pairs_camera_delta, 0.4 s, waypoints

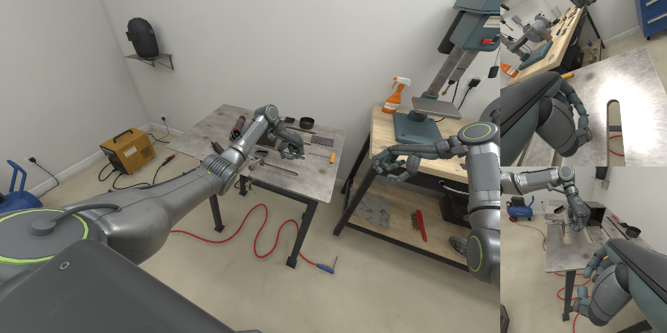R 470 36 676, -37 81 46, -55 -59 59, 6, tips 21 38 128, 21 74 129, 7 52 89, -12 48 79, -25 47 71. L 188 -33 884, 5 75 66, -100 4 3, 0, tips 20 -45 127, 22 -63 130, 8 -53 79, -11 -49 71, -25 -48 64. Head 26 42. Camera 1511, 0 -74 -67

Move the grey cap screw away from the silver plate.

R: position x=+0 y=+0 z=+0 grip=-1 thumb thumb_x=+0 thumb_y=+0 thumb_z=+0 index index_x=+0 index_y=+0 index_z=+0 middle middle_x=+0 middle_y=+0 middle_z=+0 ring ring_x=+0 ring_y=+0 ring_z=+0 little little_x=+0 little_y=+0 little_z=+0 | L: position x=+53 y=+62 z=-49 rotation rx=+1.1 ry=+17.7 rz=+15.8 grip=+1 thumb thumb_x=+0 thumb_y=-1 thumb_z=-1 index index_x=+0 index_y=+2 index_z=-1 middle middle_x=+0 middle_y=+1 middle_z=+1 ring ring_x=+0 ring_y=+0 ring_z=+0 little little_x=+0 little_y=+0 little_z=+0
